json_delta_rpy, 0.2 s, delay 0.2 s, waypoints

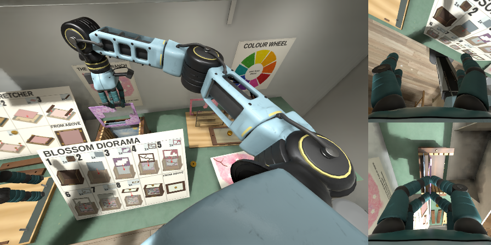R 558 -61 1065, -4 3 -100, -89 45 5, 0, tips 19 -4 129, 19 7 130, -19 7 130, -19 -4 130. L 338 218 1125, 0 0 -100, 0 -100 0, 112, tips 19 66 131, 19 -66 131, -19 -66 131, -19 66 131. Base. Head -36 51. Camera 115 -44 1402, 51 -38 -77, -59 -80 0

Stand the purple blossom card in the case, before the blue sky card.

{"right": {"position": {"x": 0.1, "y": 0.0, "z": -55.8}, "rotation": {"roll": -0.3, "pitch": -0.1, "yaw": 0.0}, "grip": 0.01, "thumb": {"thumb_x": 0.0, "thumb_y": 25.8, "thumb_z": -17.3}, "index": {"index_x": 0.0, "index_y": -39.0, "index_z": -33.0}, "middle": {"middle_x": 0.0, "middle_y": -37.9, "middle_z": -30.6}, "ring": {"ring_x": 0.0, "ring_y": 33.1, "ring_z": -26.0}}, "left": {"position": {"x": 0.2, "y": -0.7, "z": 0.1}, "rotation": {"roll": 0.1, "pitch": -0.1, "yaw": 0.0}}, "base": {"forward": 0.3, "left": -0.3, "turn_left": 0.0}}
